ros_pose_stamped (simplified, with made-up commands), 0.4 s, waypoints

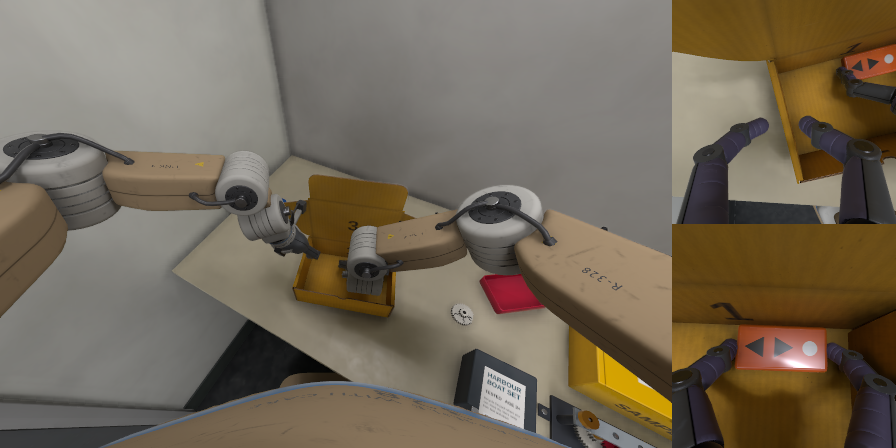R 442 -81 19, 55 -10 -83, -18 -98 0, 84, tips 0 -52 146, 0 48 147. L 426 90 122, 30 -12 -95, -38 -92 0, 29, tips 0 23 146, 0 -23 146. Base. Head 0 52. Camera 93 1 661, 62 0 -79, 0 -100 0
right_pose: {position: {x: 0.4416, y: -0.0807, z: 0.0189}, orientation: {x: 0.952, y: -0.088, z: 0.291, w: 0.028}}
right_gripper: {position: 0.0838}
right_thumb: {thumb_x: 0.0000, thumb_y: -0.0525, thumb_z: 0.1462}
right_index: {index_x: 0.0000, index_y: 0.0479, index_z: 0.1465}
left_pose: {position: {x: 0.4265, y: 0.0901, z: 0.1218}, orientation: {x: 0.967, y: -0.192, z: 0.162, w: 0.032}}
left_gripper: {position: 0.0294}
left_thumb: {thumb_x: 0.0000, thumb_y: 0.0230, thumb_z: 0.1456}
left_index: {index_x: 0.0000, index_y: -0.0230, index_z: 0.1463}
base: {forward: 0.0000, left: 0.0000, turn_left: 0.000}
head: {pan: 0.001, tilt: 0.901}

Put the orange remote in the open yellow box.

right_pose: {position: {x: 0.4418, y: -0.0833, z: 0.0193}, orientation: {x: 0.952, y: -0.088, z: 0.291, w: 0.028}}
right_gripper: {position: 0.0688}
right_thumb: {thumb_x: 0.0000, thumb_y: -0.0331, thumb_z: 0.1453}
right_index: {index_x: 0.0000, index_y: 0.0193, index_z: 0.1427}
left_pose: {position: {x: 0.4257, y: 0.0886, z: 0.1223}, orientation: {x: 0.967, y: -0.192, z: 0.162, w: 0.031}}
left_gripper: {position: 0.0297}
left_thumb: {thumb_x: 0.0000, thumb_y: 0.0231, thumb_z: 0.1456}
left_index: {index_x: 0.0000, index_y: -0.0229, index_z: 0.1463}
